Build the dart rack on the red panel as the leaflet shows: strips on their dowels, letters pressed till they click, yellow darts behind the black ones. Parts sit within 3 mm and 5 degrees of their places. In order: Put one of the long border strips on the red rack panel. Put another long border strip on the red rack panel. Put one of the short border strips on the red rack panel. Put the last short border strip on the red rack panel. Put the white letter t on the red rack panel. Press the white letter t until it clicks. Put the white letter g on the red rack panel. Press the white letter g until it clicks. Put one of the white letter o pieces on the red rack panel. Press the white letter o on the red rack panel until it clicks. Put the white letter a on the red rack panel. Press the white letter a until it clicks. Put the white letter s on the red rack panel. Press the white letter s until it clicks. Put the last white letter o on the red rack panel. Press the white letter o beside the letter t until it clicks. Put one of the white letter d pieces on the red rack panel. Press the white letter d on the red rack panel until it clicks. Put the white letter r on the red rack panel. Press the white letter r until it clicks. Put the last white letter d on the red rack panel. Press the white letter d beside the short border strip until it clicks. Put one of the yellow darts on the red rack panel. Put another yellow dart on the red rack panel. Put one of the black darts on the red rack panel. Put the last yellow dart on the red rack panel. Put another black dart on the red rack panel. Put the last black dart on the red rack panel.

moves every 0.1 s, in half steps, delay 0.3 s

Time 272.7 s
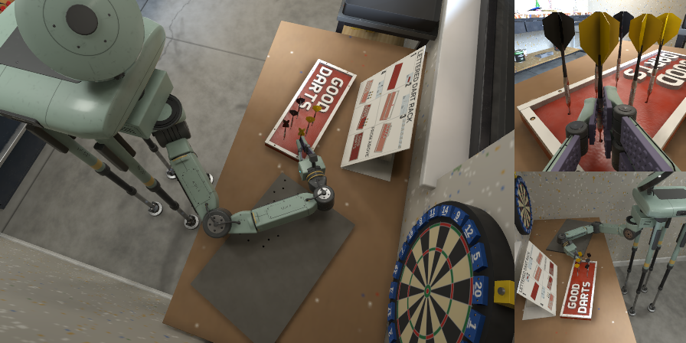C568 R534754381476522595597499525005e460747304

R500498504
hold
hold
R499502503
R499504503
hold
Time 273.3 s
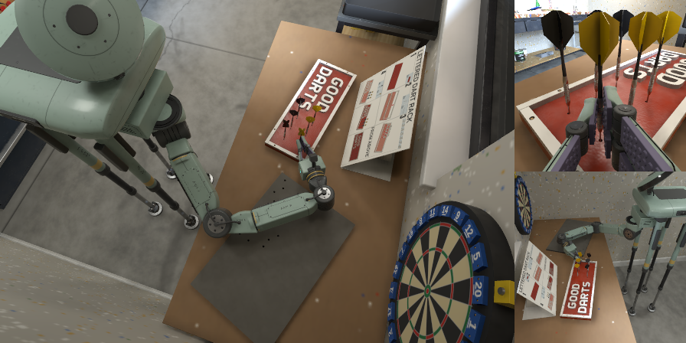C568 R534754381476522594597499525005e460747304

hold
R501500502
R502498504
R502498504501500502500
hold
R499502503
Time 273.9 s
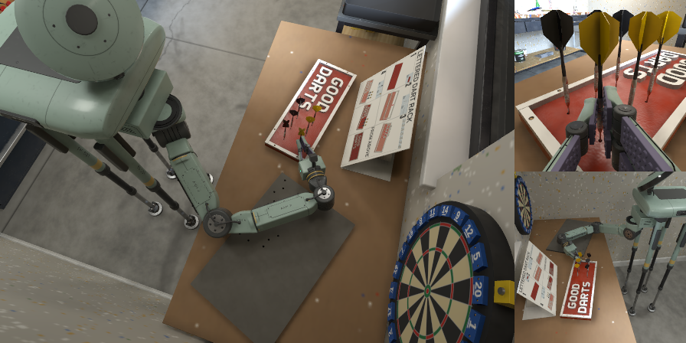C568 R534754381476522595597499525005e460747304

R499504503
hold
hold
R500500500
hold
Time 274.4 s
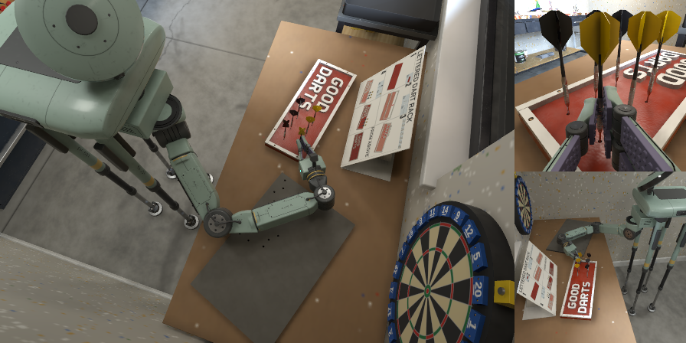C568 R534754381476522595597500525005e461748304

hold
hold
R500500500500500500512
hold
hold
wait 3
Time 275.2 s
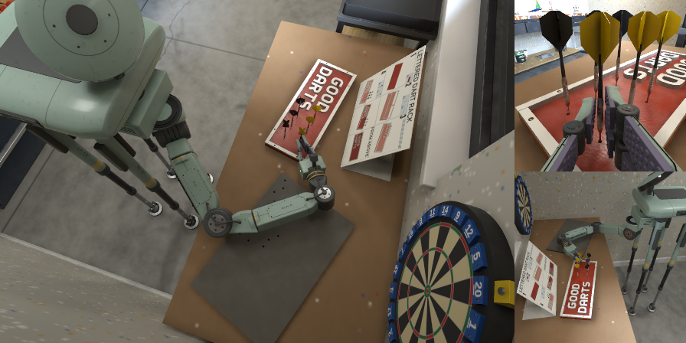C568 R534754381476522595597500525013e461748304

R507496476
R515492451
R530488438500496500500
R543484445500490500500
R556470452500482500500
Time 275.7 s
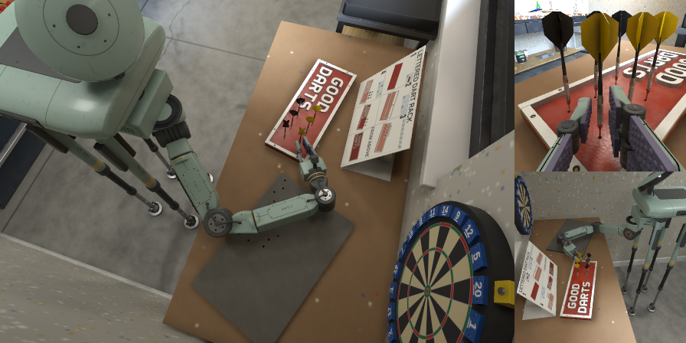C568 R534754380476522595597500525018e461747304

R560458463500476500500
R547472507503474501500
R528498548505474502500
R510520569505478502500
R499526569503482501500
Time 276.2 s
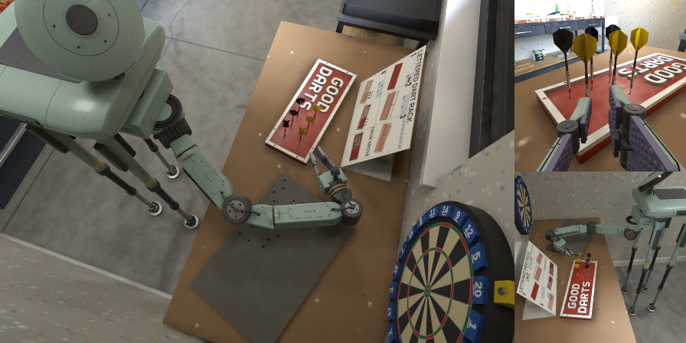C568 R547747365463521591593500537018e477738313

R493520554500490500500e514508517
R493514542500494500500e504502507
R495508521e500502500
Re500502500
R500500500
